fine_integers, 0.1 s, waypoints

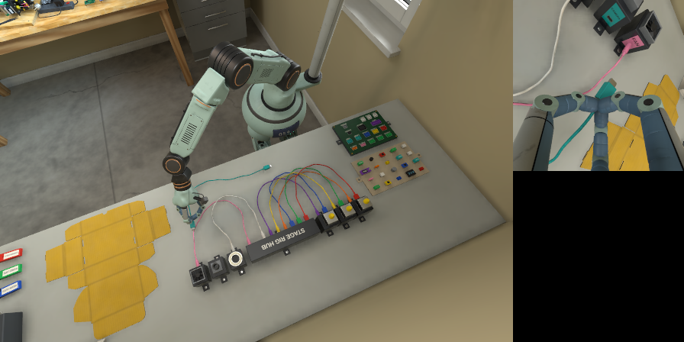R 369 -550 104, 55 -18 -82, 11 -95 28, 0, tips 0 -8 133, 6 3 131, -6 7 135. Base. Camera 705 -377 1019, -42 13 -90, 38 92 -4
36888,-54961,10404,27674,2665,8100,0,0,-791,13333,599,310,13142,-564,740,13503,0,0,0

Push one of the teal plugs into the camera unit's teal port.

42176,-53647,6928,27660,3423,8269,348,0,510,12317,-1000,-591,11744,1236,-660,11604,42,5,0
